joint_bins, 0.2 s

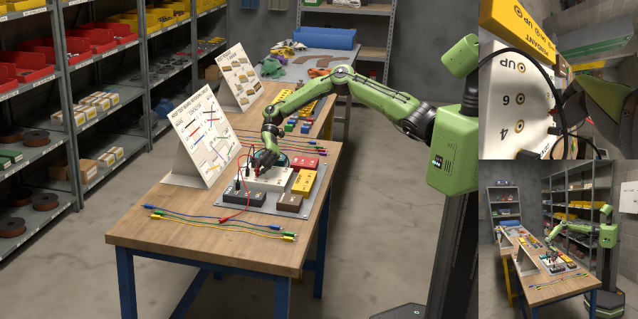R joints -35 108 76 55 24, 500 -474 862, 64 3 -77, -1 100 3, 0, tips 12 37 123, 17 58 126, 6 45 63, -10 44 56. Torso joints 539. Base. Camera 1358 1101 1676, -41 -82 -40, -90 44 1

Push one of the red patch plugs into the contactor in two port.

129 129 126 133 126 0 128 128 128 128 128 128 128 128 128 128 128 128 128 128 128 128
